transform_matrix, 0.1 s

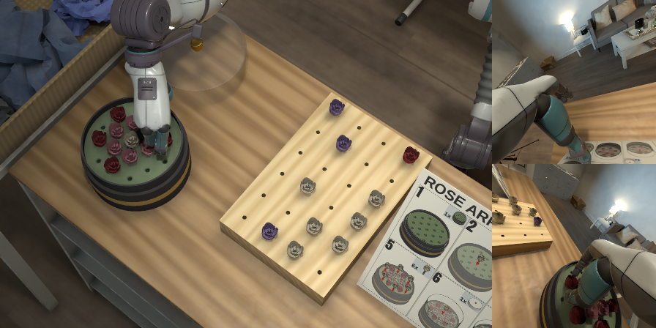R 579 -746 122, 1 0 -100, 96 27 1, 22, tips 22 28 153, 22 86 155, 9 56 79. L 831 -53 295, 0 0 -100, -100 0 0, 119, tips 21 13 152, 30 -130 154, 6 -130 154. Camera 1224 -334 1441, -43 -16 -89, -30 95 -3
right matrix: -0.272 0.962 0.009 0.579 0.962 0.272 0.002 -0.746 0.000 0.009 -1.000 0.122; gripper: 0.022; thumb: 0.022 0.028 0.153; index: 0.022 0.086 0.155; middle: 0.009 0.056 0.079
left matrix: 0.001 -1.000 -0.001 0.831 -1.000 -0.001 0.000 -0.053 0.000 0.001 -1.000 0.295; gripper: 0.119; thumb: 0.021 0.013 0.152; index: 0.030 -0.130 0.154; middle: 0.006 -0.130 0.154

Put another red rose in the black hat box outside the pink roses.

right matrix: -0.272 0.962 0.009 0.579 0.962 0.272 0.002 -0.746 0.000 0.009 -1.000 0.124; gripper: 0.030; thumb: 0.022 0.023 0.153; index: 0.022 0.093 0.155; middle: 0.009 0.056 0.087
